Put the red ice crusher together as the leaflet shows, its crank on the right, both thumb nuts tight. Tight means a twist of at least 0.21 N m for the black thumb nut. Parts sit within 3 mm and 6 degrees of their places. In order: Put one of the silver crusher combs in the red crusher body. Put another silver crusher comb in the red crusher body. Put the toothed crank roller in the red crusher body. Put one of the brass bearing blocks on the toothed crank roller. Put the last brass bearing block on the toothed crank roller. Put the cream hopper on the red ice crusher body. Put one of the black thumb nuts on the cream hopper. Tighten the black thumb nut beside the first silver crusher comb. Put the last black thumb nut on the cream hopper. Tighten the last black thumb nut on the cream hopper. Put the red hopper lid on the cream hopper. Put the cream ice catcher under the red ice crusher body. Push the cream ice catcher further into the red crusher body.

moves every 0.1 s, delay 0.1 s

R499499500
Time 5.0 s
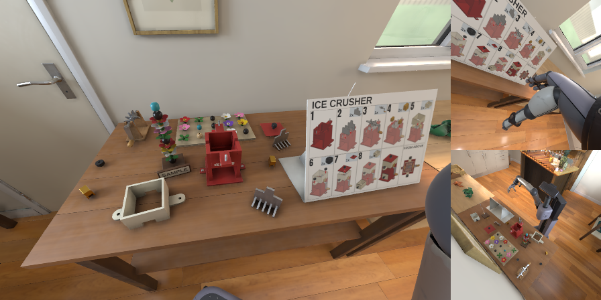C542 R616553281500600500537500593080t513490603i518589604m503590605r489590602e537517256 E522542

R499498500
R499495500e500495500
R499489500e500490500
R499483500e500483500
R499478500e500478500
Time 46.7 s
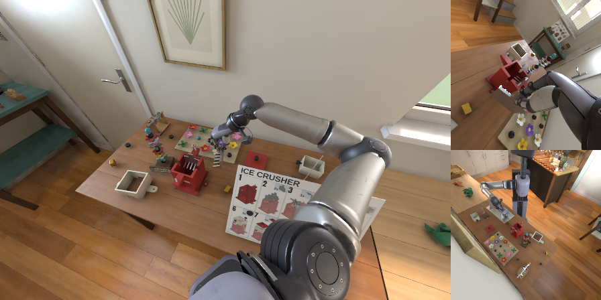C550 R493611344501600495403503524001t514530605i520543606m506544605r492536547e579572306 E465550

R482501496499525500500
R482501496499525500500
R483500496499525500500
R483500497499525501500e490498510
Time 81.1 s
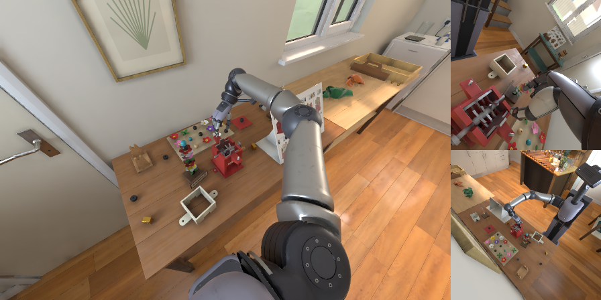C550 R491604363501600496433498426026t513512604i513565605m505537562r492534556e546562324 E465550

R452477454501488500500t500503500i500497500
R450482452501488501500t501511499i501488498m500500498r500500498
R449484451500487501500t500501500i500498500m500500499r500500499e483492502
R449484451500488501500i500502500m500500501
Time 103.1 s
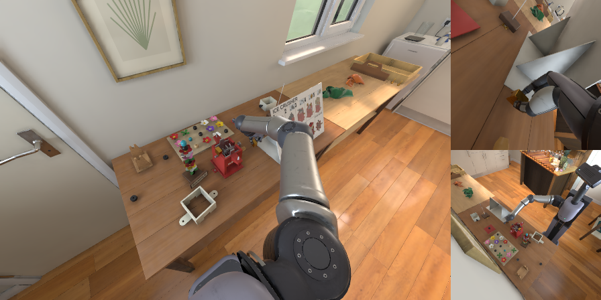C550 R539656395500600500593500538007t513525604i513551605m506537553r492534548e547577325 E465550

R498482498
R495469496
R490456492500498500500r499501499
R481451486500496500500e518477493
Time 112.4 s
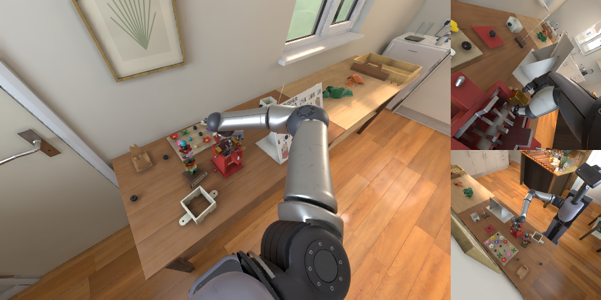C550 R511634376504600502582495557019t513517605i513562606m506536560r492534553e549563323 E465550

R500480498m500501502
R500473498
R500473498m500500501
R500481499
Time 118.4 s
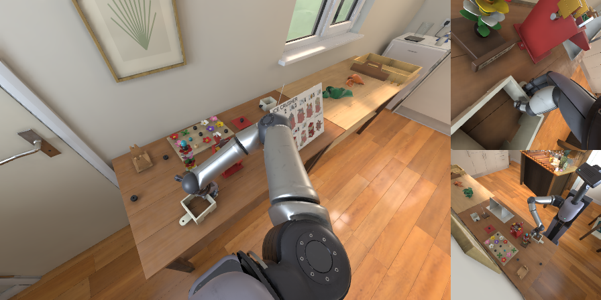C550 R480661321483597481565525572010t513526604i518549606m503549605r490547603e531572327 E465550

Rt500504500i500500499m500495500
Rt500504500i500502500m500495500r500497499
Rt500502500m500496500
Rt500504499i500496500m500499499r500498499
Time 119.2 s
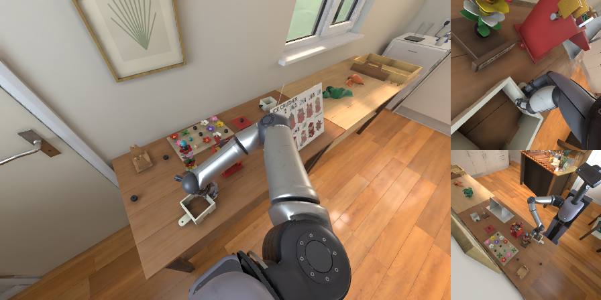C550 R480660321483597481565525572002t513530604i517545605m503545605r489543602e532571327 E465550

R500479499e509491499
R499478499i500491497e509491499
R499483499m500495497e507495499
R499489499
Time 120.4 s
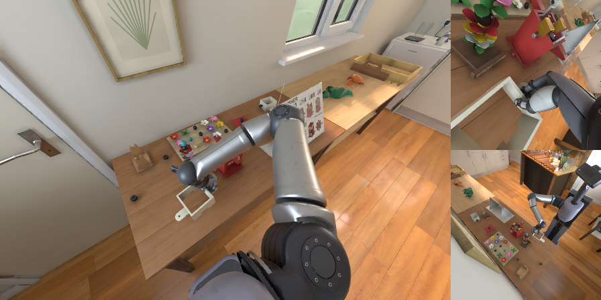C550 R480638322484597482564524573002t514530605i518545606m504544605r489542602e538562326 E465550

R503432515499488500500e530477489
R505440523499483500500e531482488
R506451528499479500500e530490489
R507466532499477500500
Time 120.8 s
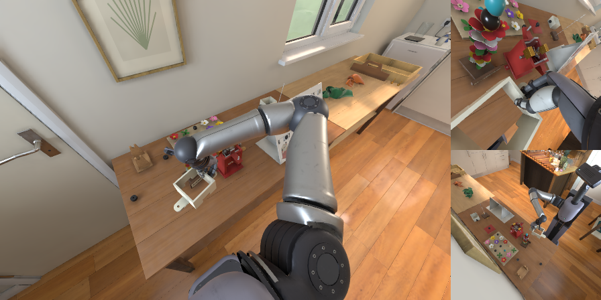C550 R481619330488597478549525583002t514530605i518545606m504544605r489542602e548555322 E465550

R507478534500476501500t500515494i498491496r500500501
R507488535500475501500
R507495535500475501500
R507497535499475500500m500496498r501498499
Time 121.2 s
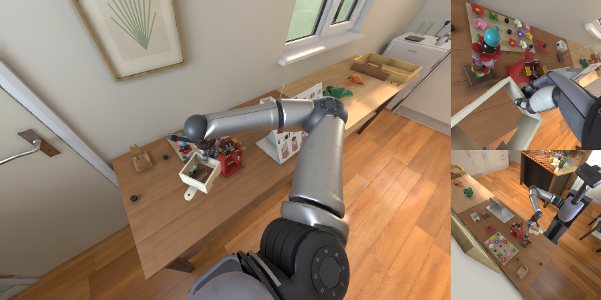C550 R484616341493597475524526594002t513530604i517545605m503544605r489542603e555556320 E465550

R507499534499475500500r501497498
R507499534500475500500
R507499534500475501500r500499499
R507498534500475501500
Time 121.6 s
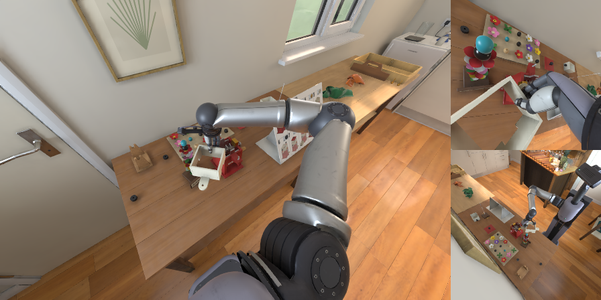C550 R487616353501596473497527596002t513530604i517545605m503544605r490541602e559558318 E465550

R507498534499475500500
R507498534500475500500
R507499534500475500500t499515494r500501500
R507499534500475500500
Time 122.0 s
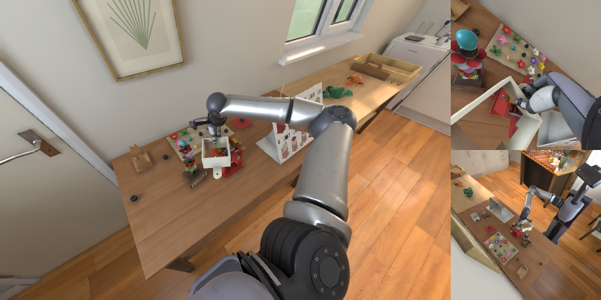C550 R489616364508596474470527591002t513530604i517545605m503544605r490542602e560560318 E465550

R507498534499475500500e493507505
R506498534500475500500
R506500532500476500500
R505506527500480500500
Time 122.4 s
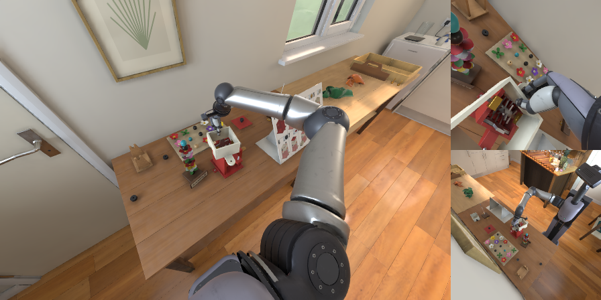C550 R492616376515596476446528579002t512530604i517545605m503544605r490543602e557562320 E465550

R504511519500485499500
R503511511500491499500
hold
hold
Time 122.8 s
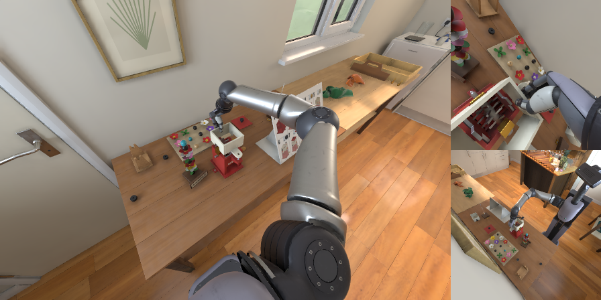C550 R493619380518596478438528573002t512530604i517545605m503544605r490543602e554563322 E465550

hold
hold
hold
hold
R499498498
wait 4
R499500497499500499500
R499501497
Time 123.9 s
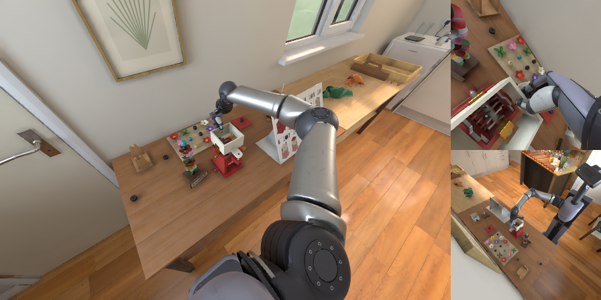C550 R493619380518596478438528573002t512530604i517545605m503544605r490543602e554563322 E465550

R499504497498499499500
R499505498
R500506498
R500506498500500500500
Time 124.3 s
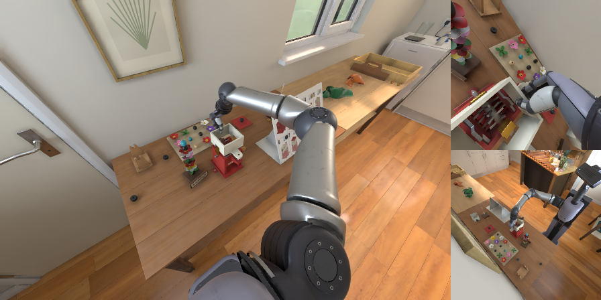C550 R492621379519595477437530572002t512530604i517545605m503544605r490543602e553563322 E465550

R500506498
R500506499
R500506499
R499506499
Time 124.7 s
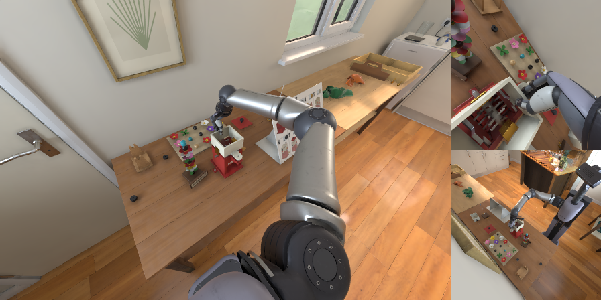C550 R493624379518596477438530572002t512530604i517545605m503544605r490543602e553564322 E465550

R499505499
R499505498
R500505498
R500505498
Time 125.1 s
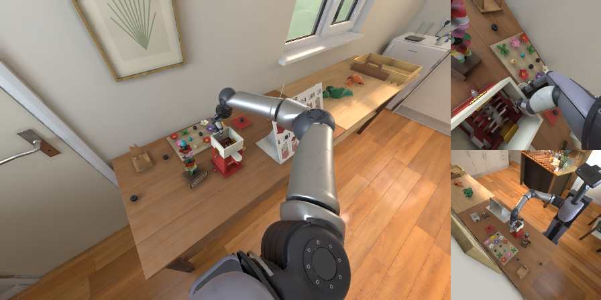C550 R492626379518596477437529572002t512530604i517545605m503544605r490543602e553565322 E465550

R500503499
hold
hold
hold
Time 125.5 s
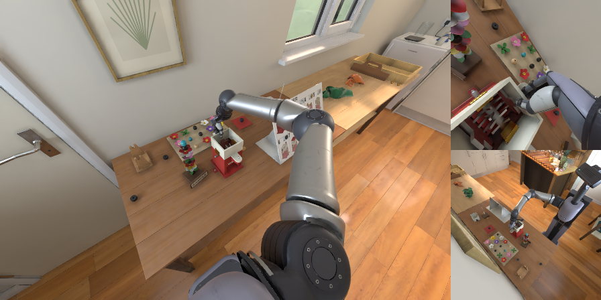C550 R493627379518596477437529572004t513528605i517545606m503544605r490543602e553565323 E465550

hold
R500500499t500509497i500494498m500498499
Rt500502500i500499500m500499500
Rt500499500i500501500m500501500r500501500
Rt500498500i500503500m500503500r500503500
R500500498t500497500i500504500m500504500r500505500
Rt500494500i500509500m500510500r500510500
Rt500494500i500509500m500509500r500509500
Rt500498500r500508500
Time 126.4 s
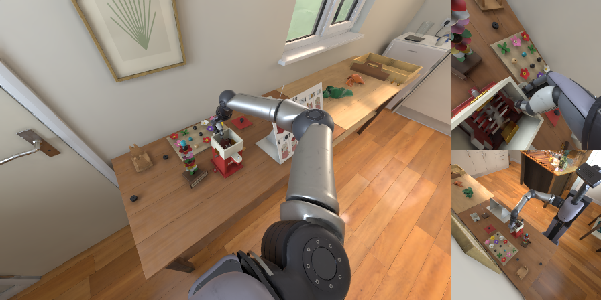C550 R493627379519595477438530572014t512524605i517551606m503551605r490550602e553565322 E465550

Ri501503500
Rt500501500
R499495499
R499487499
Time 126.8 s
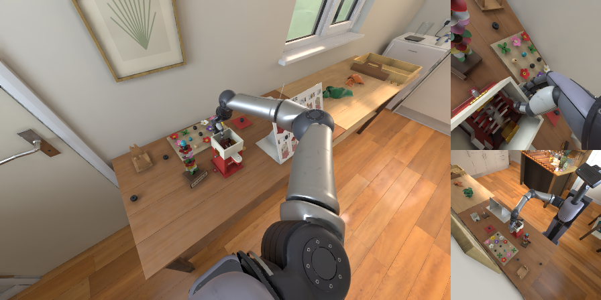C550 R493627379519595477438530572020t512523604i518556606m503555605r490556602e553565322 E465550

R499476499
R499465499
R500459499
R500460499
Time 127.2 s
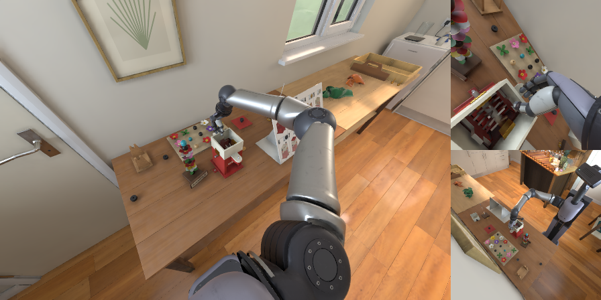C550 R492618379519596477438530572020t512523604i518556606m503555605r490556602e553562322 E465550

R500468499e501494498
R499480499
hold
hold
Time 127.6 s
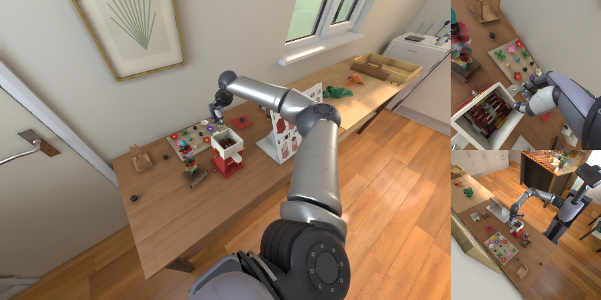C550 R493610379518596477438530572020t512523604i518556606m503555605r490556602e553560322 E465550

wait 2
R500499498t500498501i500503501m501499499
Rt500489502i499513502m501489491r500493496
Rt500477501i497525501m501484477r501482483
Rt500471499i495528498m501483464r502477465
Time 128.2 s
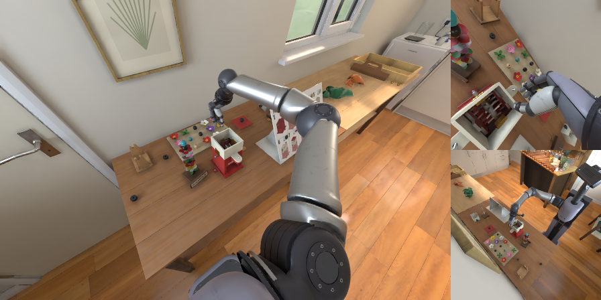C550 R493610379519595477438530572026t512518606i517563607m504549600r490552600e553560321 E465550

Rt500476497i496521496m501491469r502486464
Rm501497482r501496471
Rm501500492r500500488
Rm500500496r500499495
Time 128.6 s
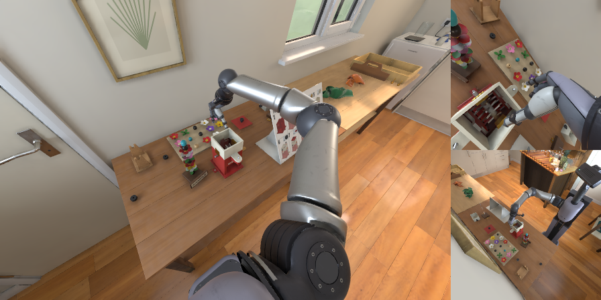C550 R493610379519595477438530572057t512491604i513587605m505536566r492534560e553560321 E465550

Rr500500497
hold
hold
R499486499t501507501i500496501
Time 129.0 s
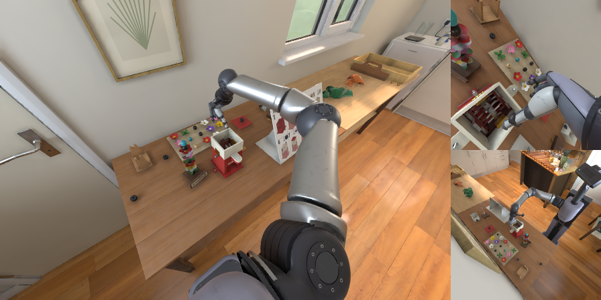C550 R493610379519595477438530572059t512490603i513587605m505536563r492534555e553560321 E465550

R497472498t501515501i500488501
R492454494501500501500t500515501i500488501
R484446489t500512500
R470449480502501502500t500505500i500493499
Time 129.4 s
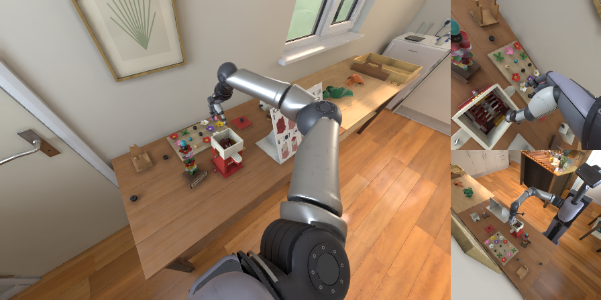C550 R491601378518596477437529572039t513504605i513575606m505536563r492534555e552556321 E465550

R457460473503502502500t500506500i500493499e484483500
R447478466504502503500i500499500
R442493463504502503500t500511499i500496500m500500498r500500499
R440504462504501503500t500499500i500499500m501500500r500500501
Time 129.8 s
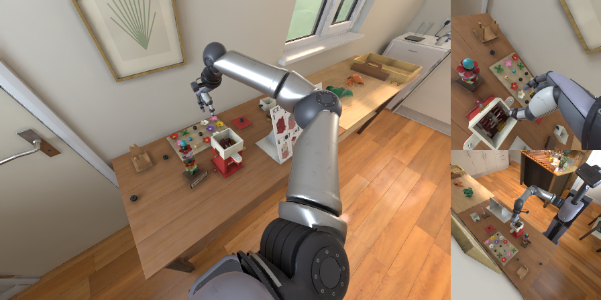C550 R478589370515597480438525574030t513510605i513570605m505536563r492534555e547551321 E465550

R439509461504502503500t500503500i500492500m500500499r500500499e473492503
R439510461505502504500t500497500i500499500m500500501r500500501e469493503
R439511461505502504500e465495503
R439511461504501504500
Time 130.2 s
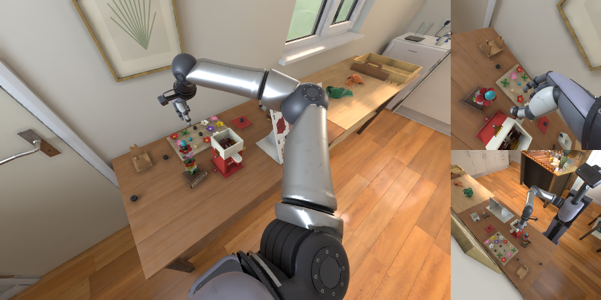C550 R458592358512598485439519577026t513512604i513565606m505536562r492534555e537548322 E465550

R439511461504501504500
R440512461504502503500
R440513461505502503500e451495494
R441516462505502503500e449499492
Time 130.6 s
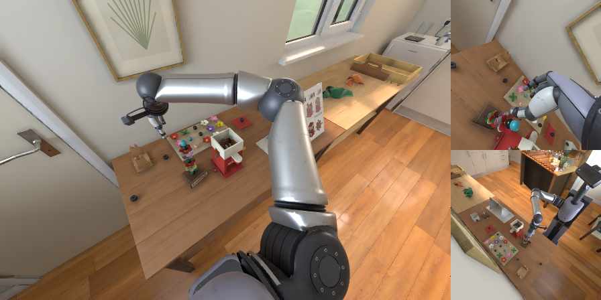C550 R435596345508599490440513579028t513511604i513567605m505536562r492534556e522545321 E465550

R442520463504501504500e448503490
R443526464504501504500e447507487
R446532465504501504500e447512486
R450539467504502503500e449517485
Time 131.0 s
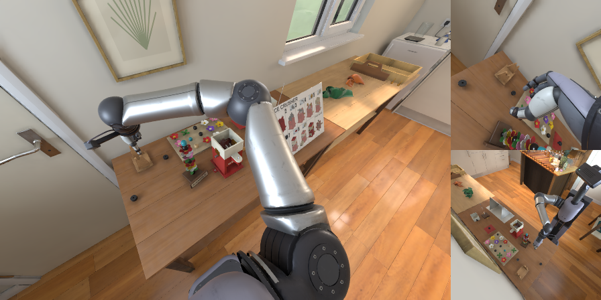C550 R417604333504600494441507580028t513511604i513567605m505536562r492534556e504547317 E465550

R455546470504501503500e452521484
R461553474503501502500e455528484
R467558478503501502500e460532484
R474563483e467537486
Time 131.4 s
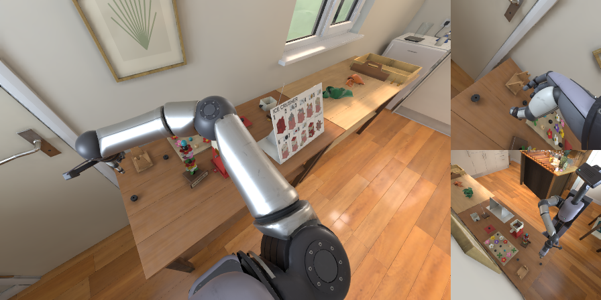C550 R404618326502600498442503581028t513511604i513567605m505536562r492534556e489555312 E465550

R480566486502501502500e471540487
R487568490e477543489
R491567493
R496560496
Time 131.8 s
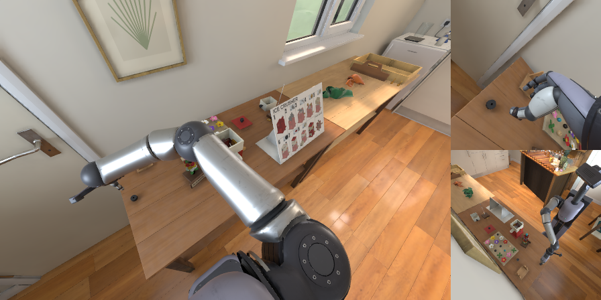C550 R398640321501600499443501582028t513511604i513567605m505536562r492534556e481569308 E465550

R498549498
R500530499
R501515499
hold
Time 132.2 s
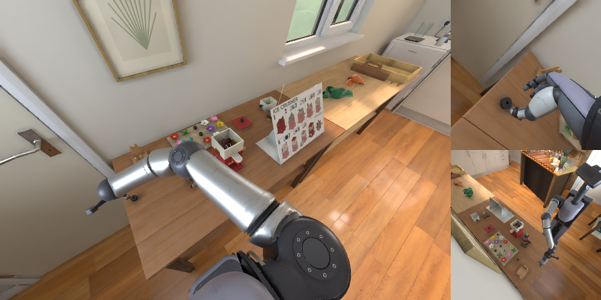C550 R397655321500600499443501582028t513511604i513567605m505536562r492534556e478577305 E465550

hold
R500499499
hold
R500503499
R502512498501499500500
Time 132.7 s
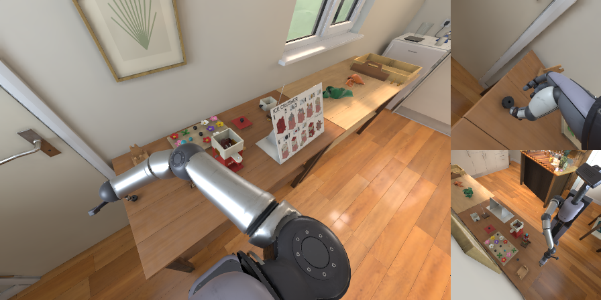C550 R397656321500600500443500582028t513511604i513567605m505536562r492534556e478577305 E465550

R503521498
R502525498
R501524499
R500519499
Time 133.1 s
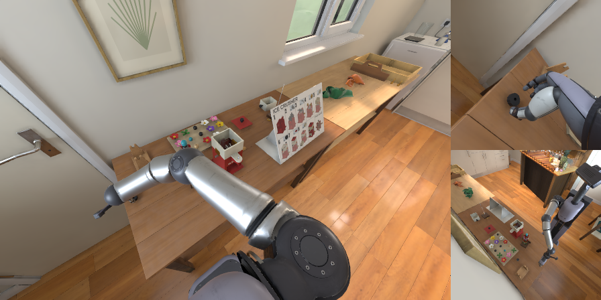C550 R397665321500600500442500582028t513511604i513567605m505536562r492534556e477582304 E465550

R501513499
hold
hold
hold
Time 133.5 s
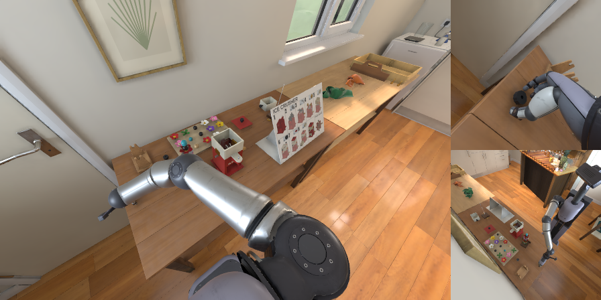C550 R397667321500600500442500582028t513511604i513567605m505536562r492534556e476584303 E465550

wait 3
R500500500
hold
R501500500
hold
R501499500
hold
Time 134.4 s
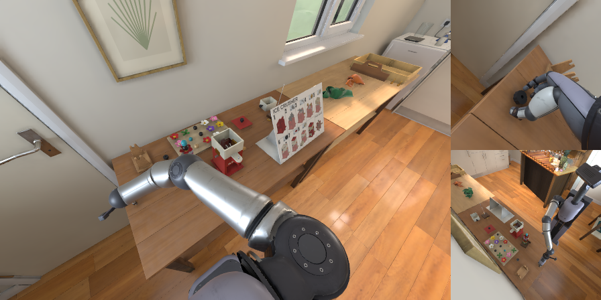C550 R398667321500600500442500582028t513511604i513567605m505536562r492534556e476584303 E465550

hold
Rt500505500i500495500
hold
Rt500505500i500495500
Rt500504500i500494500
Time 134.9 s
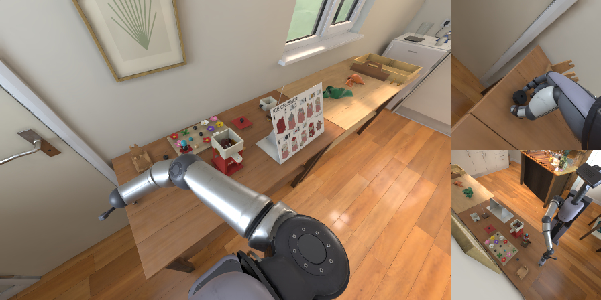C550 R398667321500600500442500582021t513516604i513562606m505536562r492534556e476584303 E465550

Rt500504500
Rt500504500i500494500
Rt500504500i500494500
Rt500504500i500494500
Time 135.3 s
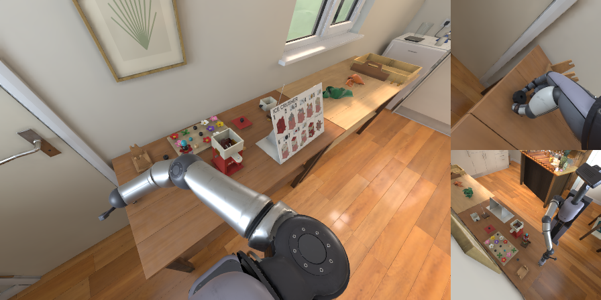C550 R398667321500600500442500582015t513519604i513557606m505536562r492534556e476584303 E465550

Rt500501500i500497499
Rt500505499i500494498m500500499r500500498
Rt500509498i501491497m500500497
Ri501492498r500500497
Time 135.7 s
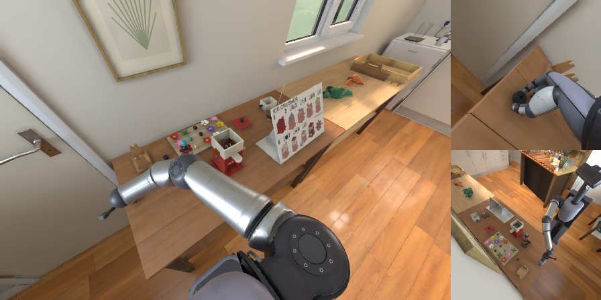C550 R398667321500600500442500582013t513519605i513555605m505536561r492534555e476584303 E465550

R500495499t500510498i501492498m500500497
R500488499t501509498m500500497r500500498
R500481499i501491498r500500498e504491507
R500478499m500500497r500500498e505486507
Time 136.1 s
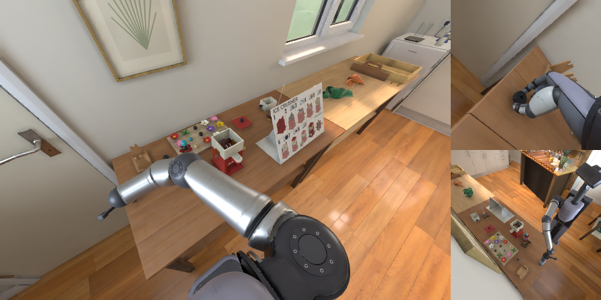C550 R398664321500600500442500582013t512520604i513555605m505536558r492534552e477582304 E465550

R500481499e505488506
R500487500m500500497r500500498
hold
hold
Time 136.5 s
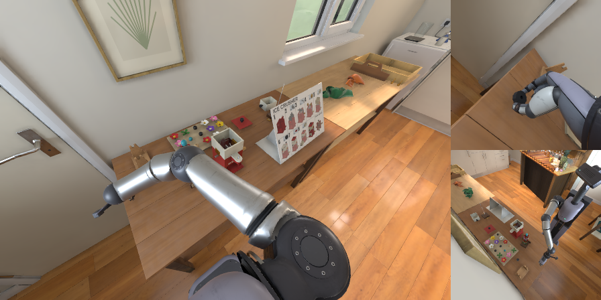C550 R397659321500600500442500582013t513520604i513555605m505537555r492534550e478579305 E465550

Rm500501498r500501498
hold
R501497499
R501487499
R501473499r500501499
R502455499500501500500
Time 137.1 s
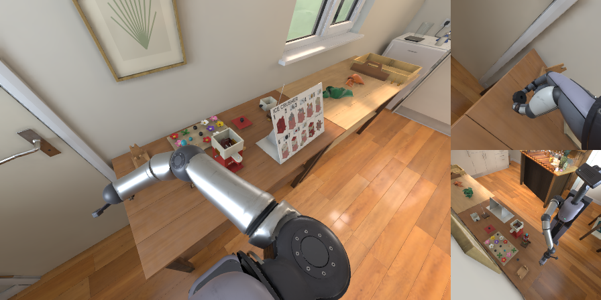C550 R398656321500600500442500582013t513520604i513555605m505537553r492535548e478576306 E465550

R504442500e511463510
R508434501500503500500e517458511
R513432502500504500500e521457511
R520433504500506500500e525457511
